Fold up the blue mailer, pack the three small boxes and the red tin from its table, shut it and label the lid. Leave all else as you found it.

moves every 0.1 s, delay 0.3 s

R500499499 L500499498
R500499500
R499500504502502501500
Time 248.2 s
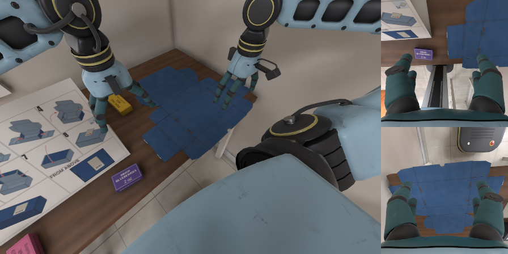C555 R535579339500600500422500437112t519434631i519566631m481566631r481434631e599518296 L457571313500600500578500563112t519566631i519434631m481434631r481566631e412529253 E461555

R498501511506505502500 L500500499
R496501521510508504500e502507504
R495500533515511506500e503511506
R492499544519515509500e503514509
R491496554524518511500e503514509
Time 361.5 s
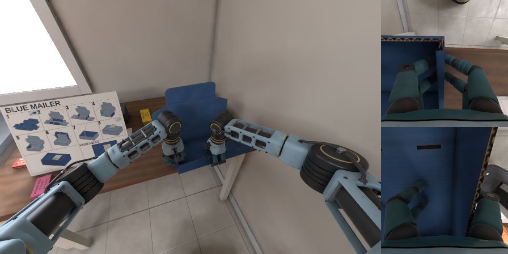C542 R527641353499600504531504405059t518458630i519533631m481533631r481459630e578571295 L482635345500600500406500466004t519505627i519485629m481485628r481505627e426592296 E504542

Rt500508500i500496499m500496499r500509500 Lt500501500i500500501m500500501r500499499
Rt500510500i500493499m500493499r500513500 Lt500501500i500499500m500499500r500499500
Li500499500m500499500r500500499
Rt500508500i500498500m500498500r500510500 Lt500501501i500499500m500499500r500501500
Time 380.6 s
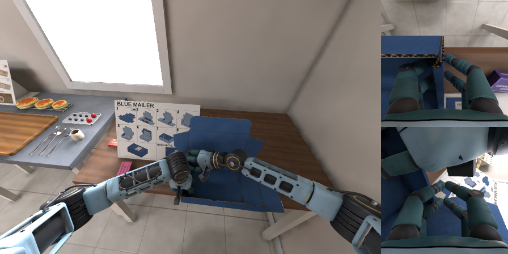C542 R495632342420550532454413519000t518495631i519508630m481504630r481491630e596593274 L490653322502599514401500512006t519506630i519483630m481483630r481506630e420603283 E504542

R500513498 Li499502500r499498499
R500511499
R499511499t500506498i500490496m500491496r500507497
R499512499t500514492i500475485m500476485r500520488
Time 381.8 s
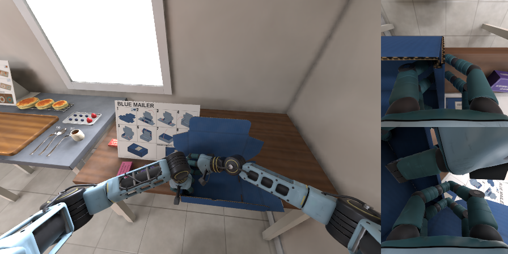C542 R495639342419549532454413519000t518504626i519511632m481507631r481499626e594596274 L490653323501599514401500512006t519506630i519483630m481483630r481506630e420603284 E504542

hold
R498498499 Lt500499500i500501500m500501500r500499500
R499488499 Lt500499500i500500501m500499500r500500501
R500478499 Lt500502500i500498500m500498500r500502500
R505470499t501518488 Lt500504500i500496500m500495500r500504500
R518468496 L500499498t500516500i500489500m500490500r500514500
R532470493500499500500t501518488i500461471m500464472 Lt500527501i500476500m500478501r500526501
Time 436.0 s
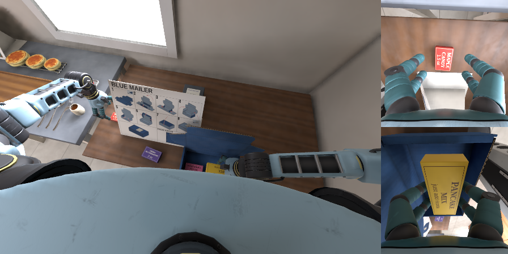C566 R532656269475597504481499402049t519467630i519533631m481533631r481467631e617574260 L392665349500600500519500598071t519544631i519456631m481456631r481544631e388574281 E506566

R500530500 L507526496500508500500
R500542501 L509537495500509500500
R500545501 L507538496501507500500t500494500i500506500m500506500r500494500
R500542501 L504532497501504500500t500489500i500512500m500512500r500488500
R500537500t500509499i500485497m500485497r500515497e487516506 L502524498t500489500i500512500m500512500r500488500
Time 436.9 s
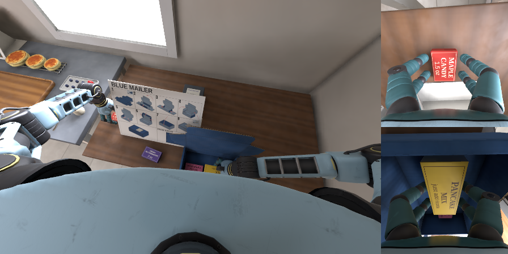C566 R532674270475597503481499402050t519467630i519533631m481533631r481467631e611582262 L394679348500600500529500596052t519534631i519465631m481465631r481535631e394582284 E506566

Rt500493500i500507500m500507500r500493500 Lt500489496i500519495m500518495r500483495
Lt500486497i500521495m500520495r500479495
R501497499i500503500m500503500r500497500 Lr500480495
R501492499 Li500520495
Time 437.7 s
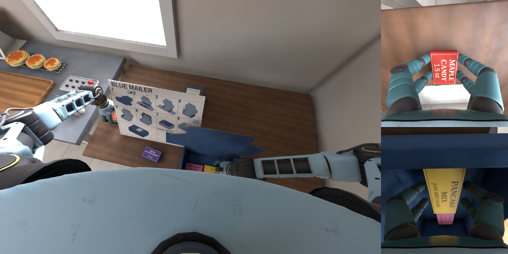C566 R532677270475597504481499402066t519459630i519541631m481541631r481459631e610583263 L394681348500600500529500596044t519530631i519469631m481470631r481530631e395583284 E506566

R495452495490506495500t500512500i500488500m500488500r500512500e502485512
R491448491481512491500i500492500m500492500e493488524
R488441486473519486500t500503500i500494499m500494499r500506499e484492534
R487436484467523483500t500503500i500496500m500496500r500504500
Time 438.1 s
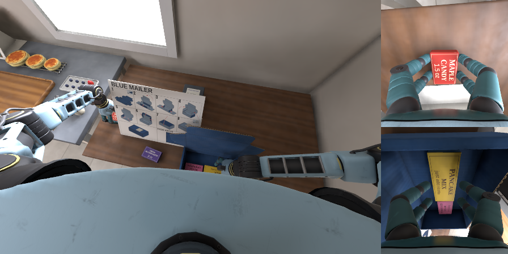C566 R532666270476597504481499402047t519469631i519532631m481532631r481469631e613579262 L394681348500600500529500596044t519530631i519469631m481470631r481530631e395583284 E506566

R489432485465527481500t500502500i500496499m500496499r500504499
R491431487464529480500t500507498i500489497m500489497r500511497
R495431492465531479500t500501500i500498500m500498500r500502500
R499432497466533480500t500505499i500492498m500492498r500508498
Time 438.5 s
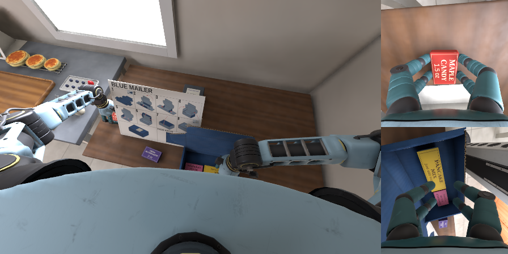C566 R529648267486598483462479410032t519476631i519524631m481524631r481477630e610576270 L394681348500600500529500596044t519530631i519469631m481470631r481530631e395583284 E506566

R505435504468536481500t500500501i500500501m500500501r500500501
R512438510470538483500t500498501i500503501m500503501r500496501
R520444519473541486500t500497501i500505502m500505502r500494502
R528450528475543490500
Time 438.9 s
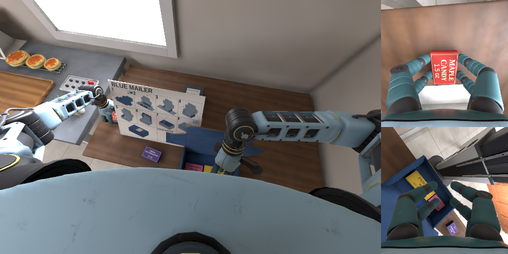C566 R527629263495589454433463436022t519480630i519518630m481518630r481482629e605573278 L394681348500600500529500596044t519530631i519469631m481470631r481530631e395583284 E506566

R537459537477545495500r500498501
R544468544479546500500
R549479548482546505500
R552488550484544509500
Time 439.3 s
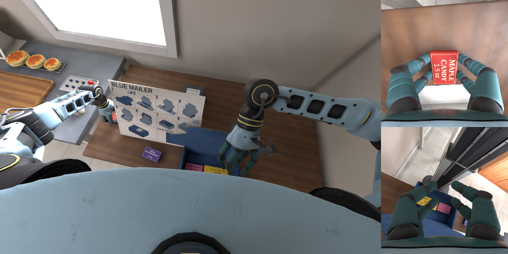C566 R532607268481570431407465490025t519479631i519520631m481520631r481480631e612566274 L394681348500600500529500596044t519530631i519469631m481470631r481530631e395583284 E506566

R554496551484542512500
R555501551484541514500
R556505550482539515500
R556507549480538516500
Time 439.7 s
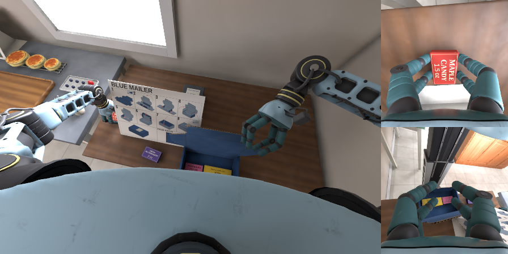C566 R546598283444554437417466544026t519479631i519521631m481521631r481479631e622559257 L394681348500600500529500596044t519530631i519469631m481470631r481530631e395583284 E506566

R555508545476535515500
R552508541473532514500
R545506533471526512500
R536503526472520511500
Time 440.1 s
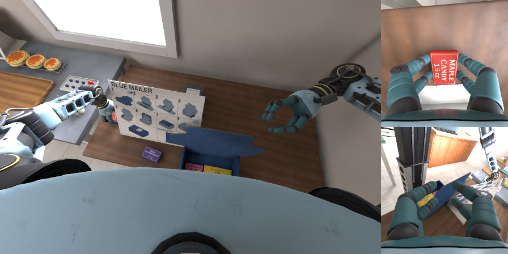C566 R563598300414531460450467580026t519479631i519521631m481521631r481479631e624559250 L394681348500600500529500596044t519530631i519469631m481470631r481530631e395583284 E506566

R523501516480513507500
hold
R504500502
hold
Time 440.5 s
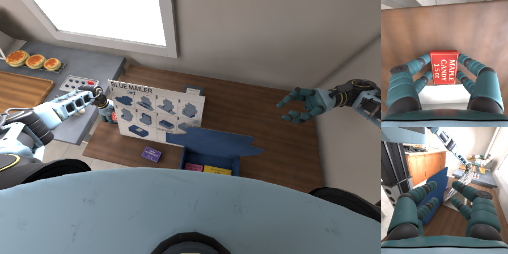C566 R578600312402509483482491598026t519479631i519521631m481521631r481479631e623563252 L394681348500600500529500596044t519530631i519469631m481470631r481530631e395583284 E506566

hold
hold
hold
R499500499
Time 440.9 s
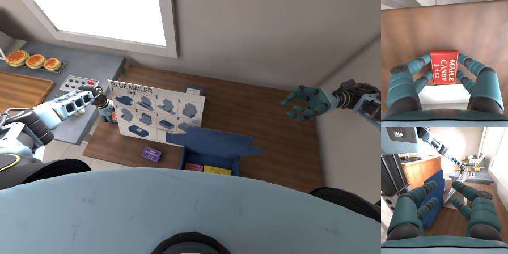C566 R581600315401504488488500599026t519479631i519521631m481521631r481479631e622564253 L394681348500600500529500596044t519530631i519469631m481470631r481530631e395583284 E506566

R498500499
hold
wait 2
L500490499500501500500
L498479497499503500500
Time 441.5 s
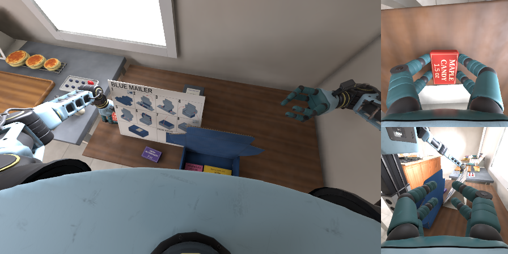C566 R581600315401504488488500599026t519479631i519521631m481521631r481479631e622564253 L394681348500600500529500596044t519530631i519469631m481470631r481530631e395583284 E506566

L493463491497510499500
L488453482494519498500
L486450473491531496500
L488453465488540495500
L494459461486546493500
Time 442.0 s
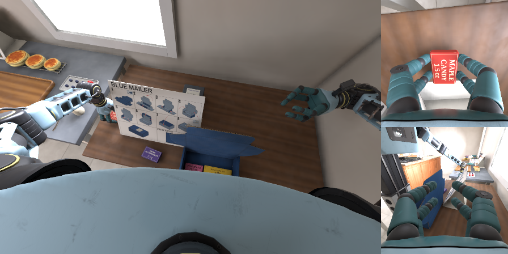C566 R581600315401504488488500599026t519479631i519521631m481521631r481479631e622564253 L393676347500600499532501595044t519530631i519469631m481470631r481530631e391580282 E506566

L501464460485548493500
L508468459485548491500
L514471459486548491500
L521474458486548489500
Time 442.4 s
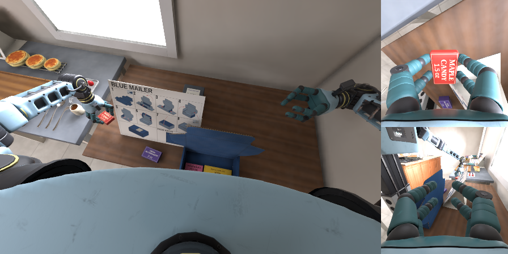C566 R581600315401504488488500599026t519479631i519521631m481521631r481479631e623564253 L390661337501599488566508575044t519530631i519469631m481470631r481530631e383570276 E506566

L526475458486548488500
L533477458485548487500
L539478458486548486500
L546480459486547485500
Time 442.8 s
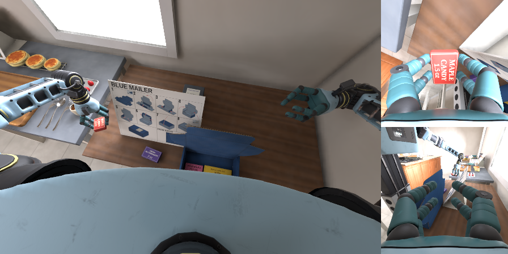C566 R581600315401504488488500599026t519479631i519521631m481521631r481479631e622564253 L393651324499596473595509529044t519530631i519469631m481470631r481530631e379564272 E506566

L551481459487546484500
L556483459488545483500
L560484460489543483500
L563487462491540483500
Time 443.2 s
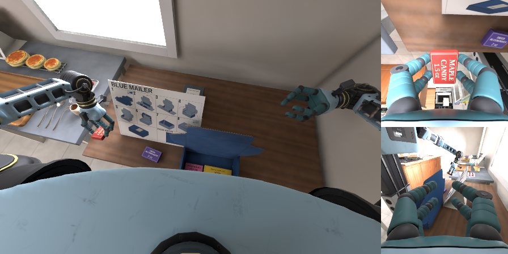C566 R581600315401504488488500599026t519479631i519521631m481521631r481479631e622564253 L405644311495592460597495475044t519530631i519469631m481470631r481530631e378561270 E506566

L565489464492538483500
L567492467494535484500e518524523
L568494469496533484500
L569497472499530486500
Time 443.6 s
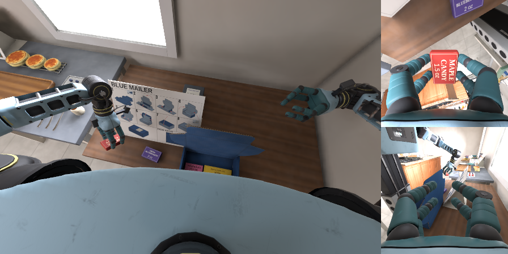C566 R581600315401504488488500599026t519479631i519521631m481521631r481479631e622564253 L423639298489588454571474435044t519530631i519469631m481470631r481530631e379564272 E506566

L570499473501528486500
L570502475503525487500
L570504477506523487500
L570507479509521488500
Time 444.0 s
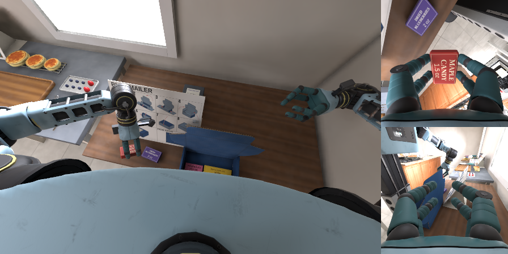C566 R581600315401504488488500599026t519479631i519521631m481521631r481479631e622564253 L445637288486588454536461415044t519530631i519469631m481470631r481530631e386573280 E506566

L570511481511519489500
L570515483514517489500
L568520486517514489500
L565526488520511489500
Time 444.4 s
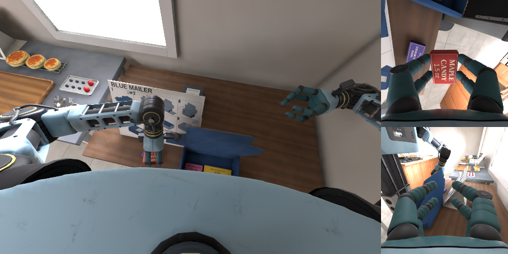C566 R581600315401504488488500599026t519479631i519521631m481521631r481479631e622564253 L468638281486592463506463407044t519530631i519469631m481470631r481530631e400585289 E506566

L559531491521508490500
L546535494518505491500
L532535496514502492500
L517526498
